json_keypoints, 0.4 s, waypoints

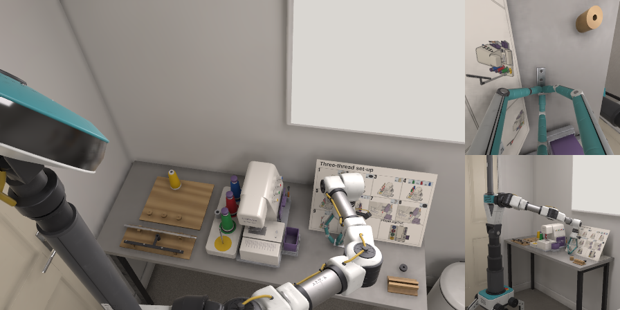R 521 -509 779, -23 10 -97, -68 69 24, 3, tips 0 -8 198, 5 1 199, -10 5 200. Base. Camera -278 -298 2281, 63 11 -77, 7 -99 -9
{"arm": {"points": [549.1, -520.4, 894.8, 528.8, -516.5, 776.1, 513.3, -500.8, 781.4], "thumb": [0.0, -7.5, 198.4], "index": [4.6, 1.2, 198.9], "middle": [-9.9, 4.9, 199.5]}, "base": [0.0, 0.0, 0.000]}

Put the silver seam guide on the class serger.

{"arm": {"points": [548.4, -516.3, 915.2, 527.9, -511.1, 796.6, 514.9, -496.7, 801.2], "thumb": [0.0, -2.2, 196.8], "index": [-3.3, -1.6, 195.3], "middle": [1.6, -0.9, 195.5]}, "base": [0.0, 0.1, 0.000]}
